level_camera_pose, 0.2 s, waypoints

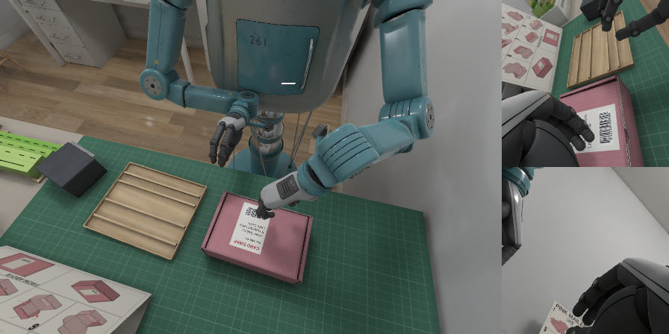R -67 466 300, -28 37 -88, -20 -92 -32, 13, tips 15 33 124, 21 60 125, 4 61 126. L 74 492 191, 15 99 4, 96 -15 25, 36, tips 16 -21 124, 21 -72 125, 4 -72 126. Base. Camera 630, 1 86 52, 100 -1 0
R483617325472537412480408468013t500500500i500500500m500500500 L518623298515599504596485525036t500500500i500500500m500500500 B500500500

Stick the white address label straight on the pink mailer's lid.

L514625300515599504596485525036
